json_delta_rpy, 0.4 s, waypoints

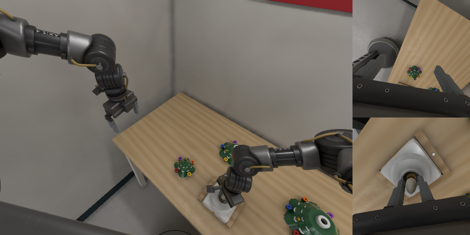R 363 -153 76, 0 0 -100, 86 50 0, 30. L 501 300 338, 0 0 -100, 94 -34 0, 110. Base. Camera 128 16 814, 66 13 -74, 19 -98 0

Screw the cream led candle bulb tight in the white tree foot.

{"right": {"position": {"x": 0.0, "y": 0.2, "z": -0.2}, "rotation": {"roll": 0.0, "pitch": 0.0, "yaw": 55.3}}, "left": {"position": {"x": 0.1, "y": -0.2, "z": 0.0}}}
